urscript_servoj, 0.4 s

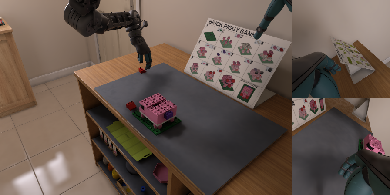R joints -24 10 -108 79 -54 -97 124, -164 26 85, -6 2 -100, 99 -13 -6, 57, tips 15 10 125, 23 82 125, 6 83 125, -10 40 66. L joints 66 21 -81 115 32 -98 85, 459 -29 406, 0 0 -100, -100 0 0, 96, tips 15 12 123, 21 -106 124, 4 -106 125, -13 -107 122. Torso joints 604. Base. Camera 680 -590 614, -66 49 -58, 60 80 -1
servoj([-0.4106, 0.1822, -1.8899, 1.3829, -0.9430, -1.6899, 2.1681]) # right
rq_move(103) # right
set_thumb([0.015, 0.010, 0.125]) # right
set_index([0.023, 0.082, 0.125]) # right
set_middle([0.006, 0.083, 0.125]) # right
set_ring([-0.010, 0.040, 0.066]) # right
servoj([1.1532, 0.3620, -1.4099, 2.0036, 0.5651, -1.7080, 1.4793]) # left
rq_move(0) # left
set_thumb([0.015, 0.012, 0.123]) # left
set_index([0.021, -0.106, 0.124]) # left
set_middle([0.004, -0.106, 0.125]) # left
set_ring([-0.013, -0.107, 0.122]) # left
set_torso([0.604])
set_base([0.000, 0.000, 0.0000])

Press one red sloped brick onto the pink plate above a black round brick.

servoj([-0.4976, 0.0412, -1.8764, 1.1004, -0.9430, -1.6187, 2.2906]) # right
rq_move(99) # right
set_thumb([0.015, 0.009, 0.125]) # right
set_index([0.023, 0.083, 0.125]) # right
set_middle([0.006, 0.084, 0.125]) # right
servoj([1.1531, 0.3619, -1.4104, 2.0035, 0.5636, -1.7071, 1.4799]) # left
